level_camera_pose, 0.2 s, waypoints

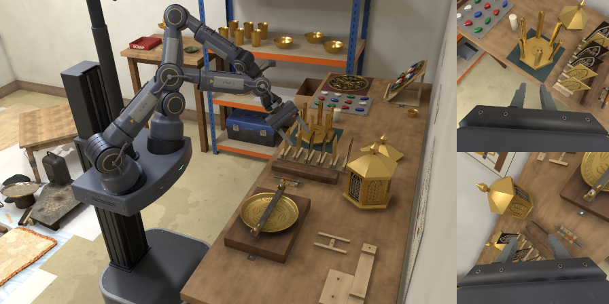R 203 776 1281, 58 77 -28, -81 51 -29, 64. L 142 786 1583, 52 85 4, 8 0 -100, 29. Base. Camera 971, -3 54 84, 100 6 0
R551694570558577472419551471064 L536696646552585504508500400029 B500500500

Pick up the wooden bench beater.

R552700574558577473432528433064 L535697646
